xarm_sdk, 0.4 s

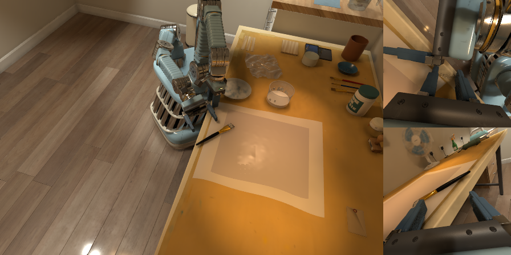R 297 615 755, 4 99 -14, 96 -8 -25, 94. L 203 527 763, 2 4 -100, -11 -99 -4, 37. Camera 734 1226 1580, -35 -56 -75, -88 47 5
right.set_servo_cartesian([297.5, 615.2, 754.9, -118.3, -73.4, 24.8])
right.set_gripper_position(850)
left.set_servo_cartesian([202.8, 527.1, 763.4, -177.8, -0.8, -6.3])
left.set_gripper_position(338)

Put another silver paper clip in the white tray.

right.set_servo_cartesian([297.3, 615.4, 748.6, -123.7, -73.9, 30.1])
left.set_servo_cartesian([202.3, 527.2, 762.7, -177.8, -0.8, -6.3])
left.set_gripper_position(286)
